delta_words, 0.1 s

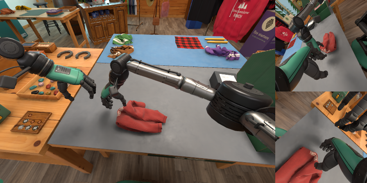R -101 430 319, 28 96 -2, -96 28 8, 57, tips 15 11 124, 21 83 125, 4 82 125, -13 83 121, -28 85 109. L -219 332 288, 0 100 1, -97 0 -23, 56, tips 15 -11 124, 21 -82 126, 4 -82 125, -13 -83 121, -28 -85 109. Base. Head 6 40. Camera 506, -1 73 69, 100 1 0

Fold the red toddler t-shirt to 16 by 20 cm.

R right 4 up 17 away 8 tipleft 4 open 1t500500499i500500500m500500500r500499500l500500500 L right 23 down 8 near 9 cw 6 tipright 1 open 1t500500500i500499500m500500500r500500500 B500500500
